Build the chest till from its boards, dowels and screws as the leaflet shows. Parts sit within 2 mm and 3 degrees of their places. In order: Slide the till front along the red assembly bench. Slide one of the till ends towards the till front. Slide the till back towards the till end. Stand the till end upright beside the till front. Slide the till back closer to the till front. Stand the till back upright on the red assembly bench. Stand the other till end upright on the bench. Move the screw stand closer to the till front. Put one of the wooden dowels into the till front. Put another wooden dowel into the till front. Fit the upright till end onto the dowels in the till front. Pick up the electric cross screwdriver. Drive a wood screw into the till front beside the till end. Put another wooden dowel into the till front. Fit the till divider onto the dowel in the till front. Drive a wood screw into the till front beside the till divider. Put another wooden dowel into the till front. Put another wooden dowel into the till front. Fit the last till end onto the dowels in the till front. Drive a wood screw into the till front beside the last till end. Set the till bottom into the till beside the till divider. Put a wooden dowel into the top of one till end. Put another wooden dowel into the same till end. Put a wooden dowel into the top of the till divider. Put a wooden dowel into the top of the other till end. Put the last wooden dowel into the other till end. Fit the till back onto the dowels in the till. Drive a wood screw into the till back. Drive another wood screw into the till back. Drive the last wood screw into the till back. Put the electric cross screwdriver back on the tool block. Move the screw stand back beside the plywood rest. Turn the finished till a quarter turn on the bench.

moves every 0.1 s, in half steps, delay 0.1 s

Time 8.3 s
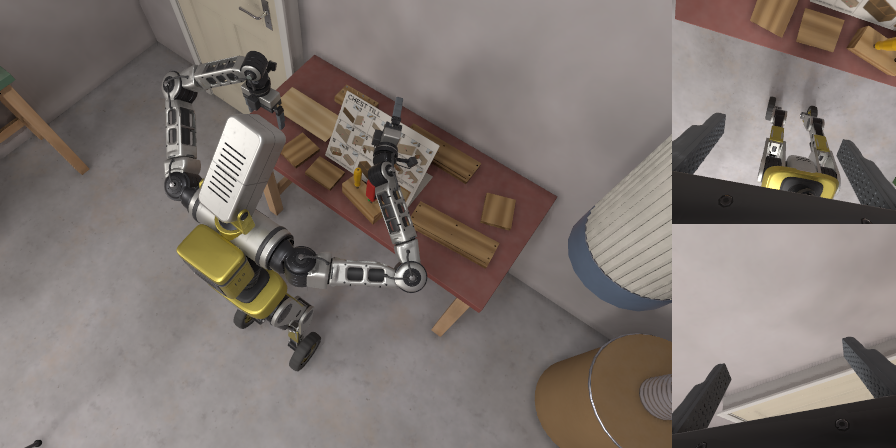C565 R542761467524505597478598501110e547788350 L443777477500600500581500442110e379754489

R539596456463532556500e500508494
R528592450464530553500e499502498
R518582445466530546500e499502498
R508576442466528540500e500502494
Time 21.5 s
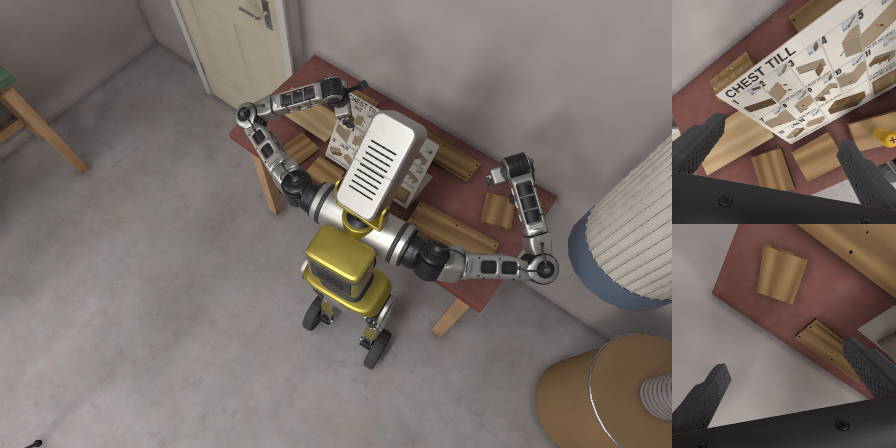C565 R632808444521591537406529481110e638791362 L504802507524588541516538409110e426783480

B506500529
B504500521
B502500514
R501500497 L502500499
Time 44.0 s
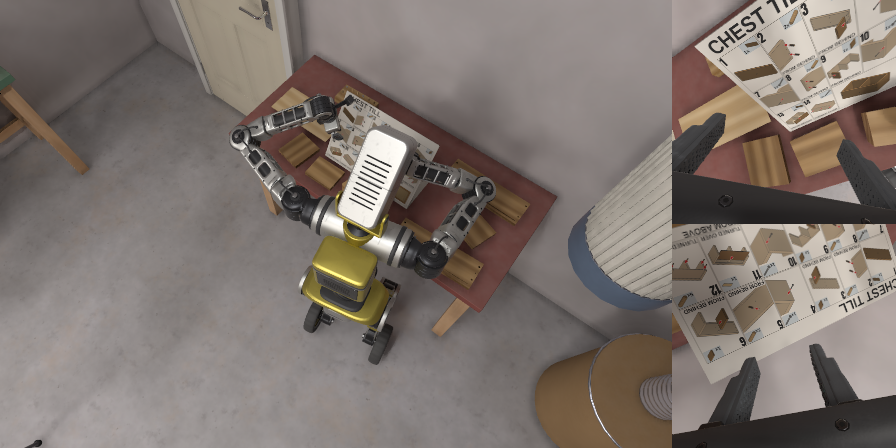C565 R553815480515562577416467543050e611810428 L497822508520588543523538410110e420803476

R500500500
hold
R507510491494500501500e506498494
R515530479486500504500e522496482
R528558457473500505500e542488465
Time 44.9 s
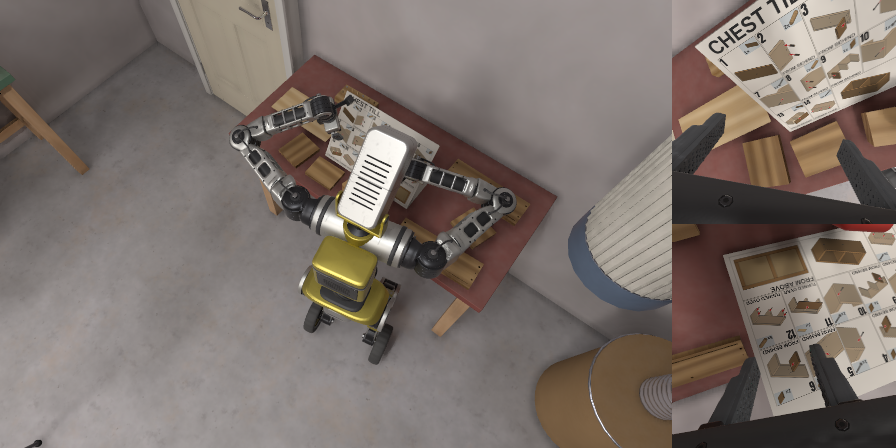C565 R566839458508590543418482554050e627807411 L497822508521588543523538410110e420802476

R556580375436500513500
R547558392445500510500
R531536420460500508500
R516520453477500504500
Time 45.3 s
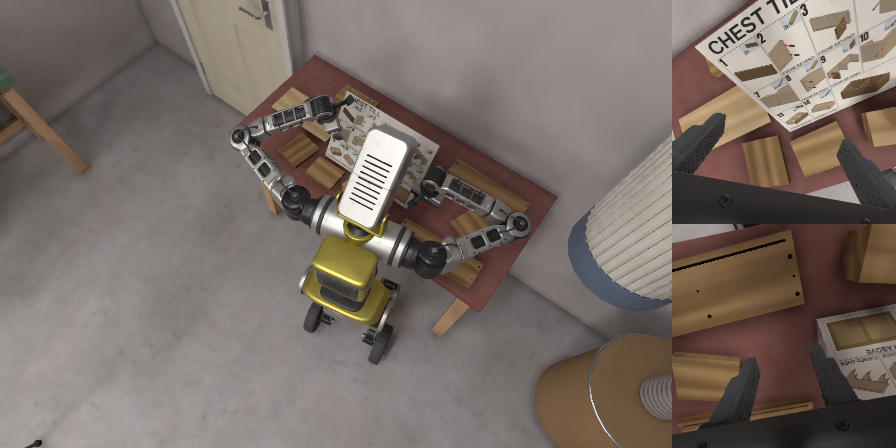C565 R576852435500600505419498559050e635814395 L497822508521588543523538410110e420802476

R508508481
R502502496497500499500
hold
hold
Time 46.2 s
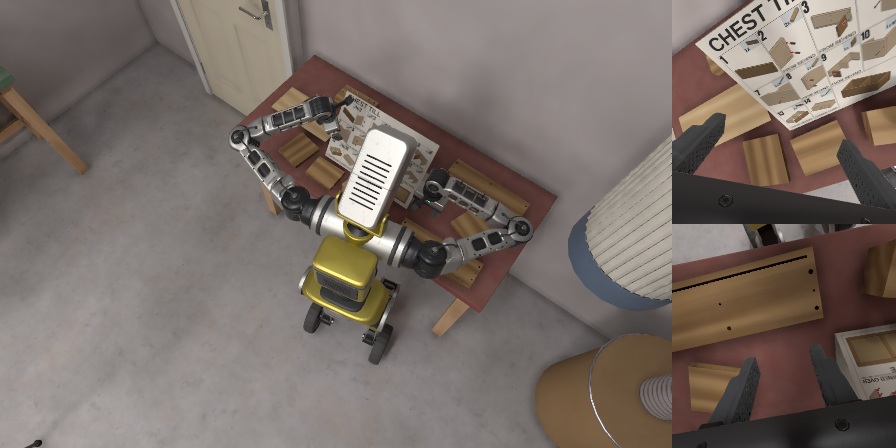C565 R576854433500600500418500558050e635814394 L495822507520588543523538411110e419802475

B484500532
L497500499 B479499540
B476499547
B473499555
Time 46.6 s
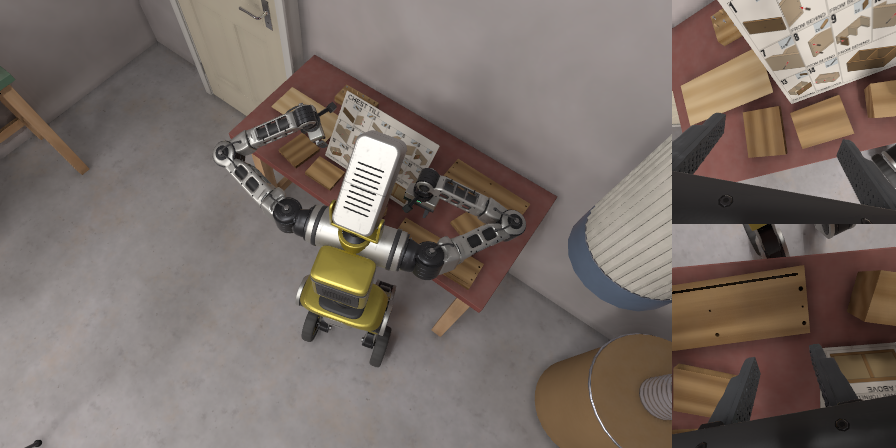C565 R567854432500600500413500549050e631814400 L478822498515588545533538414110e408802460

R498500501 B469498561
L497500499 B466498567
R499500498500498500500 B465498571
R500500500 B463497575
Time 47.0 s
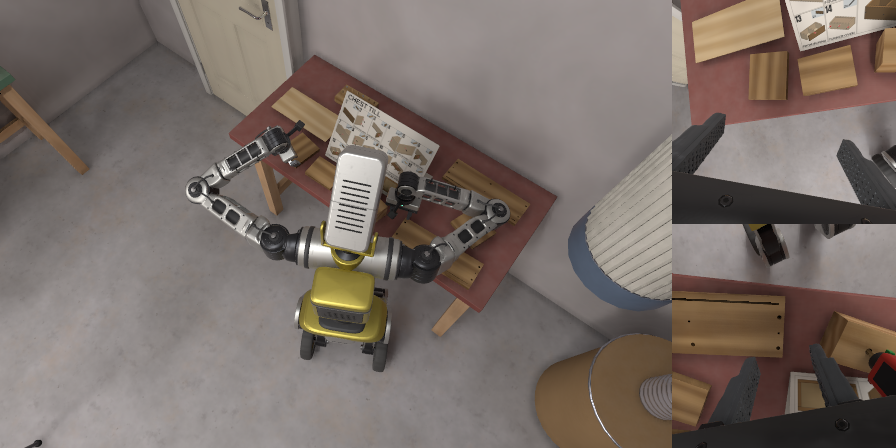C565 R548853429500600500404500527050e617814412 L447822472505588547551538423110e386802416

B462497577
L500498498 B461497578
B461497579
B461497578
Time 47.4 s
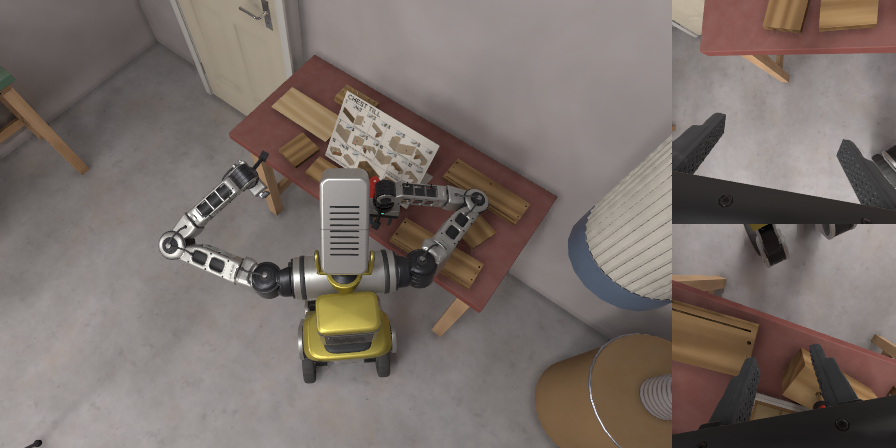C565 R530854420500600500400500503050e601814420 L422822438494588547569538438110e376802368

R500500500 B462497576
B463498573
B466498570
B468498564
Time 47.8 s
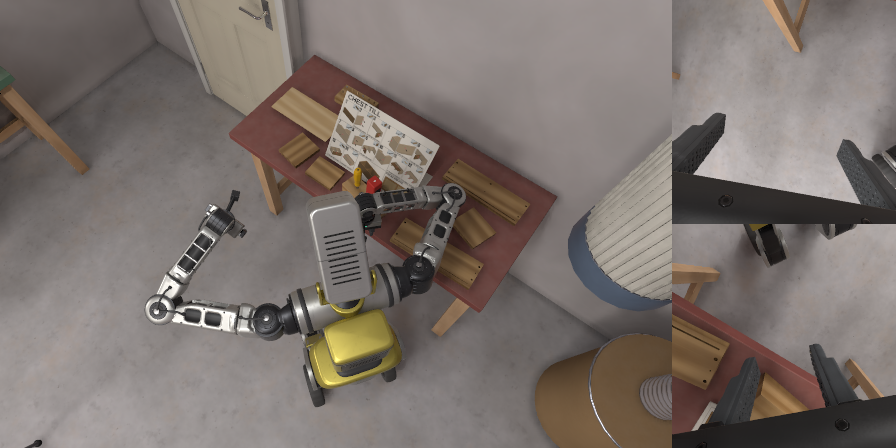C565 R517854410500600500401500483050e588814424 L407822405484588545580538453110e376802333

L501500502 B471498558
R502500501 B474499551
B478499544
B483499536
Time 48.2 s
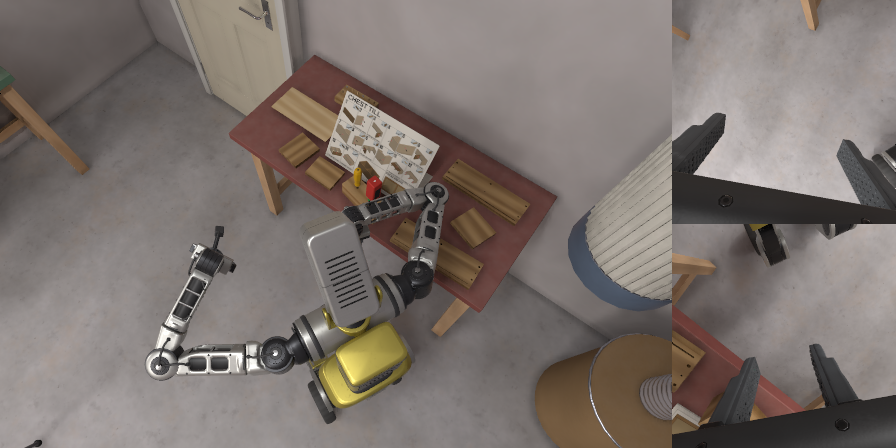C565 R508853399500600500406500466050e574814425 L400822375477588541587538468110e383802297

L501500503 B487500528
B491500519
R500500500500502500500 B495500509
R502500501 L501500503 B496500499
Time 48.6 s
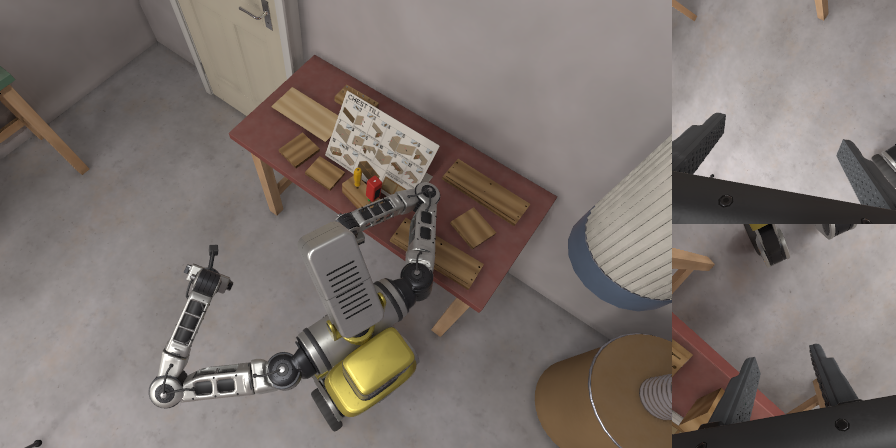C565 R504853393500600500409500459050e567814425 L399822362474588539589538475110e388802280

B489500487
B478501475
R504498497 L504498497 B467501464
B458502455
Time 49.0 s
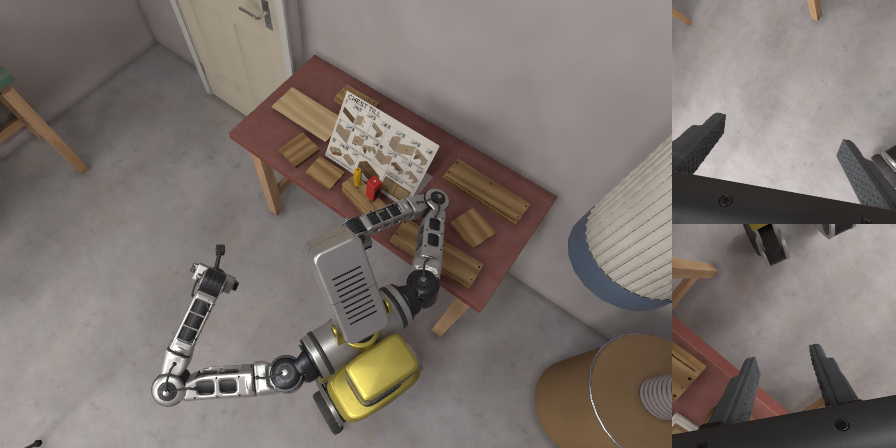C565 R515853387500600500406500466050e580814413 L407822363476588541587538468110e391802281

R503500499 L504500502 B450502446
B444503438
B439504433
B436504430
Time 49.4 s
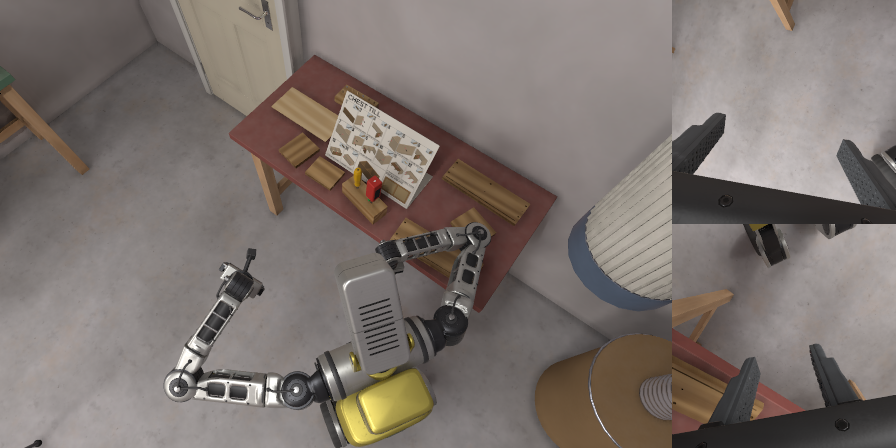C565 R538854368500600500402500482050e602814389 L428822362483588544581538455110e397802284

B435504428
B436504429
R500500500 B439504432
B443504437
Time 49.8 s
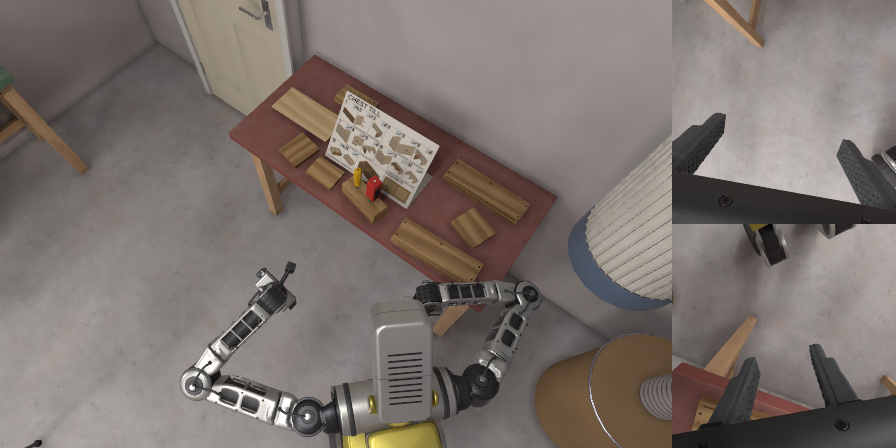C565 R563853335500600500400500504050e631814342 L455822354493588547569538438110e408802285

B449503444
B457502452
B466501462
L498502502 B476501473
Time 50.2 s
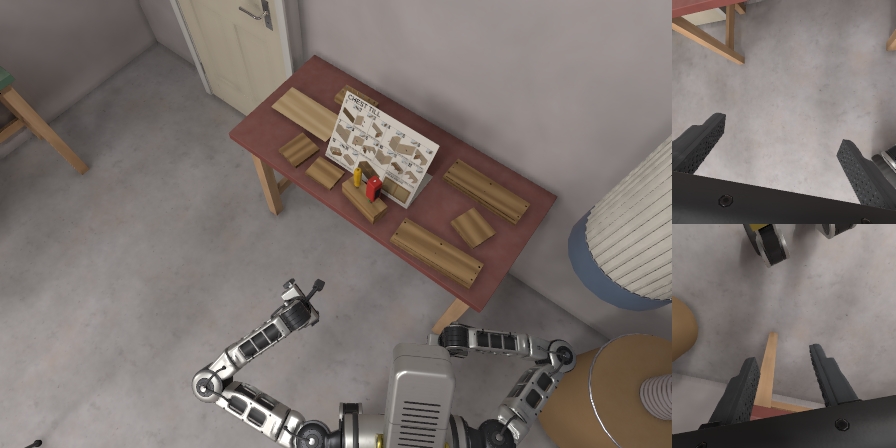C565 R577853308500600500402500520050e646814300 L473822344501588547558538428110e416802284

R498500502 B487501485
R497500505 L496502503 B498500494
B508499493
R500502502 B519499484
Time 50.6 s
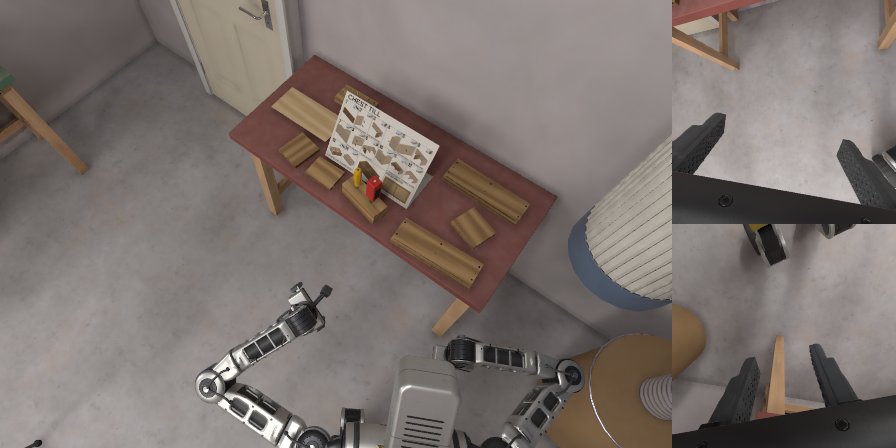C565 R580853303500600500403500525050e649814289 L478822343503588547554538425110e419802285

B529499473
R502502502 B538499465
L502500502 B546499457
L502500501 B554498451
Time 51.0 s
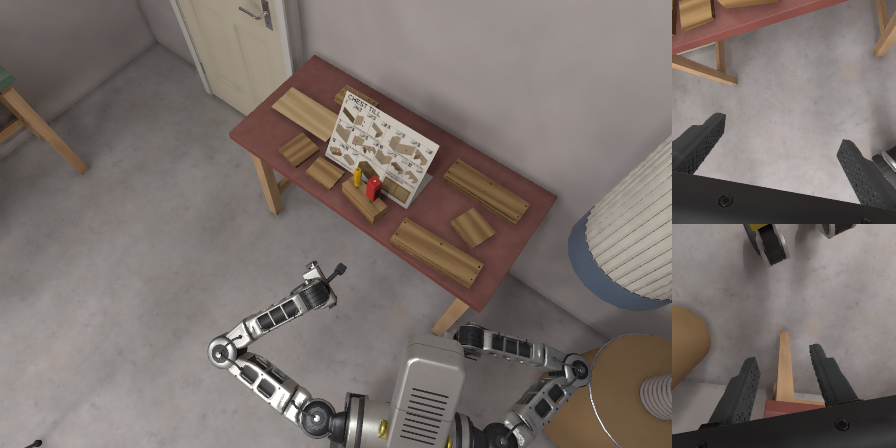C565 R588853312500600500406500533050e654814291 L489822361507588547548538421110e424802304

B559497446
B563496443
L502500499 B564496441
B564496441
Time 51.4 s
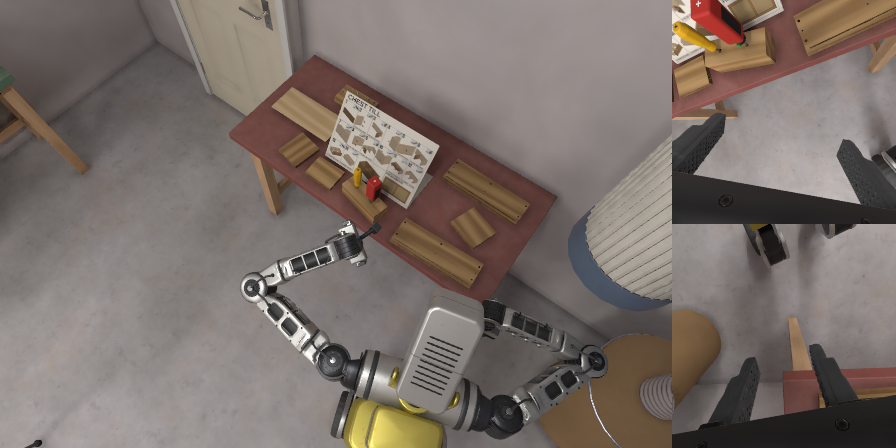C565 R608853331500600500414500551050e670814298 L521822399516588544531538413110e448802359

B563497442
B560497445
B555497450
B548498456
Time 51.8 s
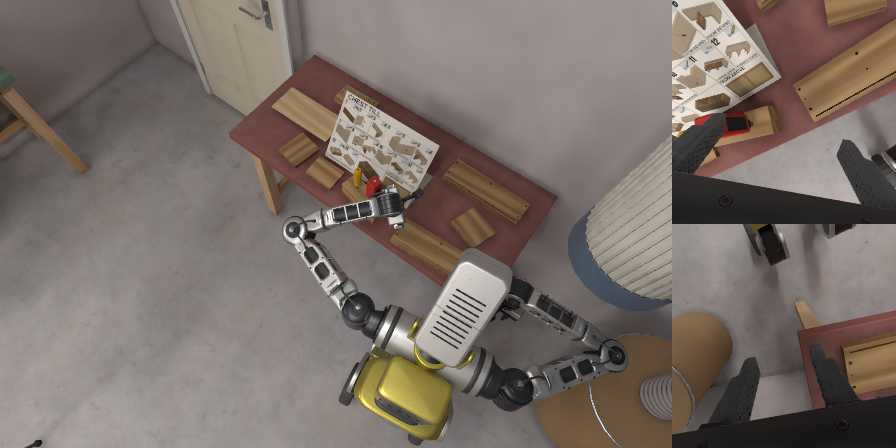C565 R628854344500600500424500565050e684814301 L554822426523588541516538409110e475802399

B540499463
B531499472
B521499481
B510500490
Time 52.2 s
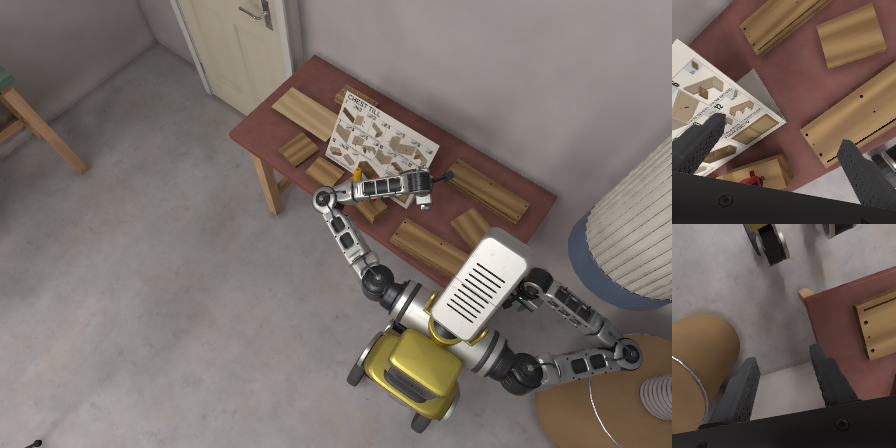C565 R640854350500600500430500571050e691814302 L574822438527588538507538408110e493802419

L496498498
R497498500
hold
hold
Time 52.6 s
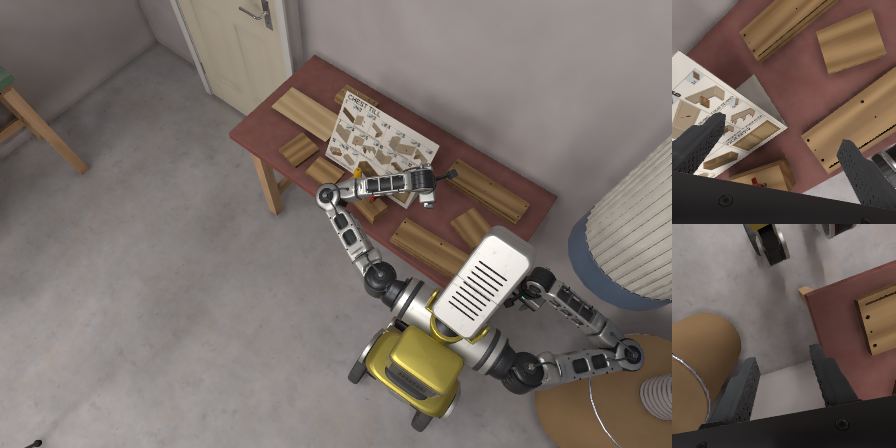C565 R640853350500600500430500572050e691814302 L574822438527588538507538408110e493802419

hold
hold
R499510517506500498500 L512516505496498495500
R497522539513500494495 L529536509492498488460
R498536568522500492500 L549564514486498478460
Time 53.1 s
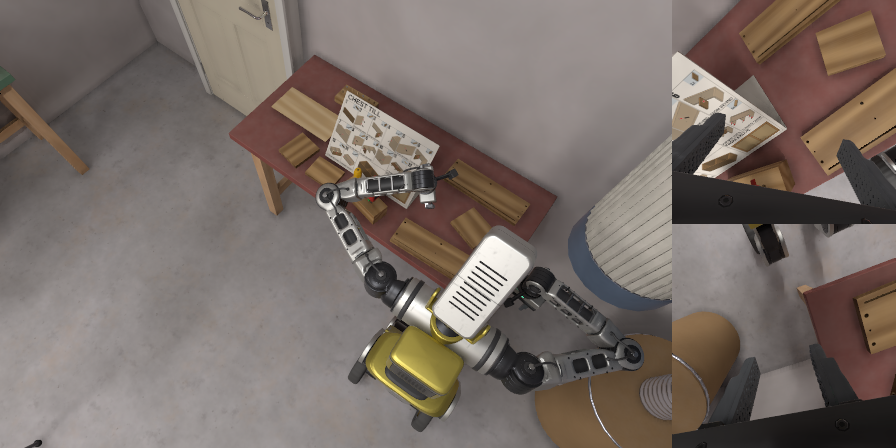C565 R640854351501600502430499572050e691815302 L575823438528588538508537407110e494803419

R499546594531500489500 L565586518480496470460
R498550608536500487500 L571592518475494468475
R499546615539500484500 L570590514474494467500
R497538613541500486500 L570586514473494468500
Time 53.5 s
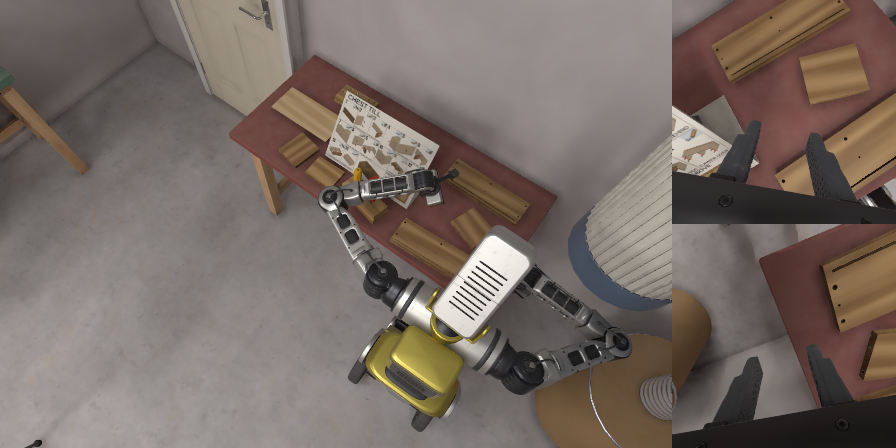C565 R640864370509597523430490571045e688821311 L589840442545586526517521404045e495810420

R496532612541498486500 L568584515473496468500
R493530612542498485500e473526542 L564584513471496470500
R491528608542500485500 L559580513470496471500
R490524601539500484500 L557574514471498472500e535546501
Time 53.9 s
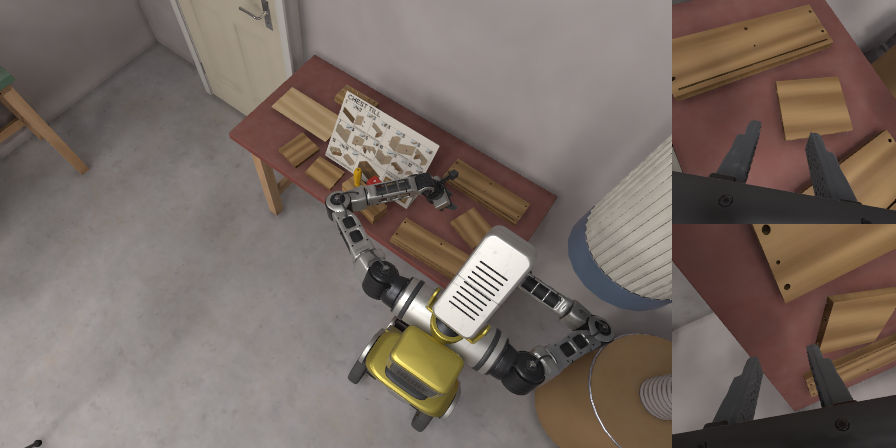C565 R639872398520582554427476564045e681830323 L605862445565576508522491403045e501824421

R491518590538500486500 L553568515472498474500e540546500
R492510567529498491500 L540552510477498480500
R495506544519498494500 L526534506484498487500
R498502523510500496500 L514514504
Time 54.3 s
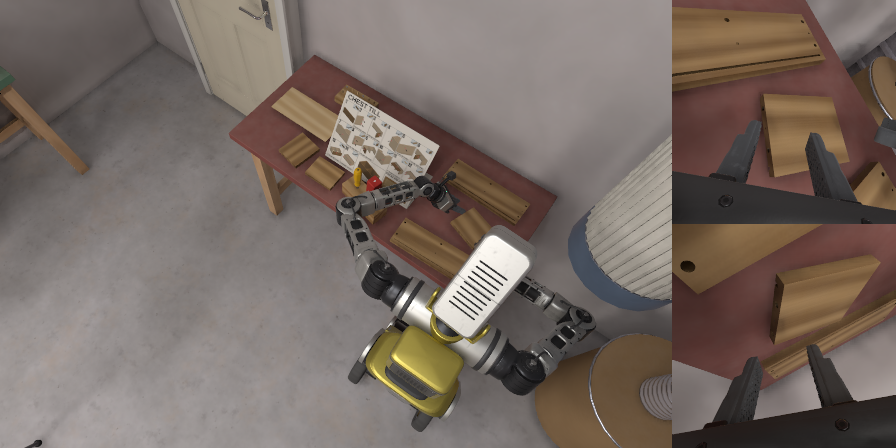C565 R637876415526566570425468558045e675834328 L614874447576565496520471407045e508831420

L504504502
hold
hold
L500500500
L502502499
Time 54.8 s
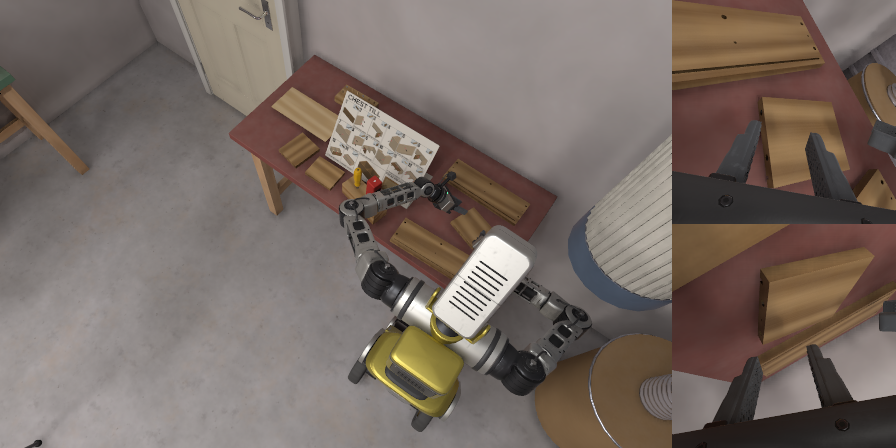C565 R636876418527563573424467556045e674836329 L616876448577563495520467408045e509833420

R497508503 L502508496
R495520507 L503518492
R492532512 L507530486
R489540515502500499500 L510540484
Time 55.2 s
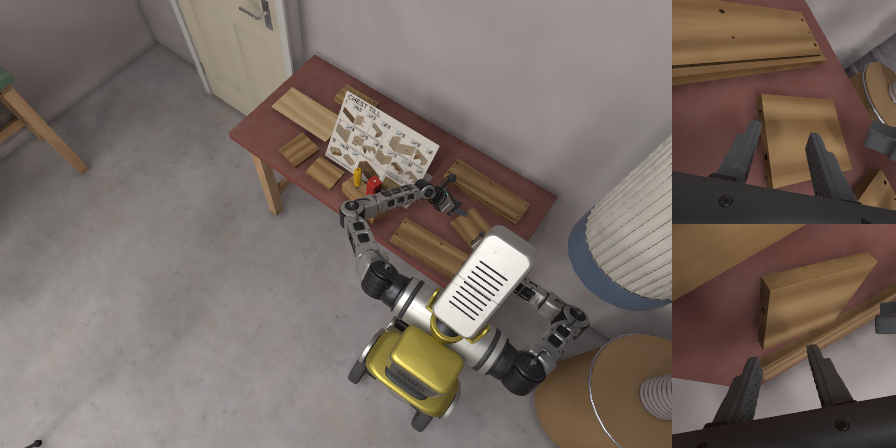C565 R636879419527563573424467556045e673837329 L617879447577563495520467408045e510834420

R489542512 L507542486
R495538507e487514506 L505538490
R497528505e491506505 L506528492
R495518507 L506518492
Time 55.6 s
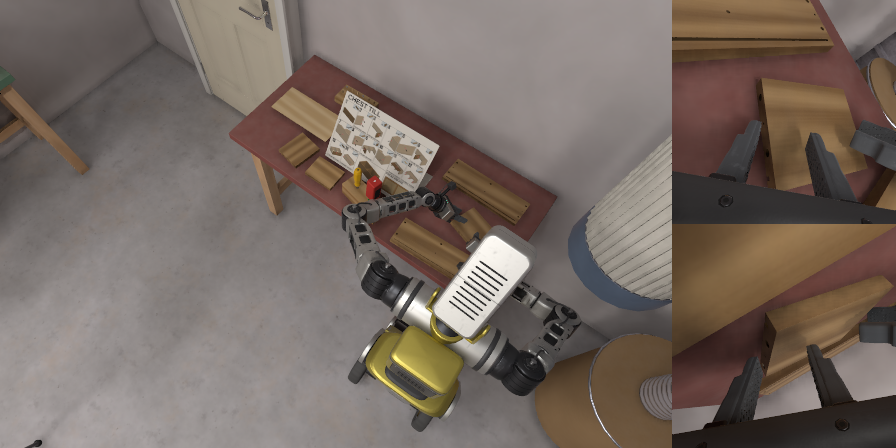C565 R634888421528562573424467556045e669841331 L619888444577563495520467408045e512839418

R492510509 L506510489
R490504513 L508506488499500498500
R492504515 L509504487
R490504516 L511502482
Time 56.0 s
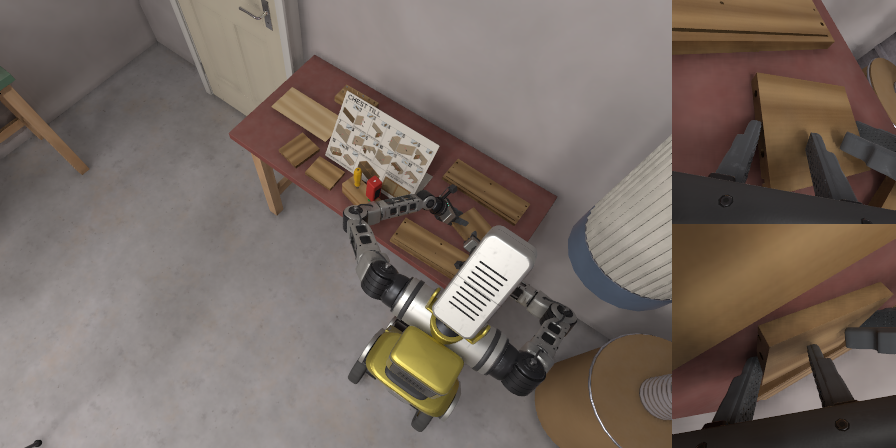C565 R633889423528562573424467557046e667842332 L620889442578562495521467408046e512839418

R487504519 L513504478
R486504520 L514504477
hold
hold
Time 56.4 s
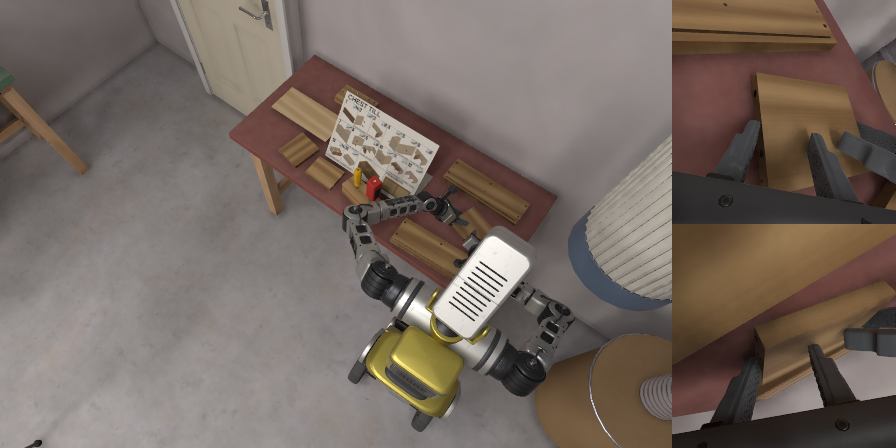C565 R633889424530563572425469559048e666842334 L620889442578563498523469408048e512839418

hold
R486500517 L516500476
R484496519 L516496473
R484488519 L516488473496508498500
R483478517504494505500 L518478472
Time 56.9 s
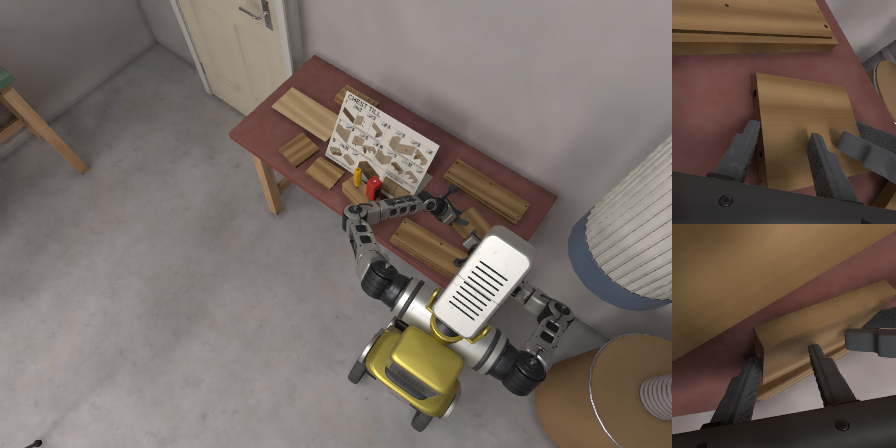C565 R633889424530563571426469559047e665842334 L620888443577564498523469408048e512838419

R480464517504492507500 L516470470493506501500
R479454515501490510500 L515464468490506504500
R479450515497490515500 L515460466485506507500
R478448514497490521500 L514456464482504513500
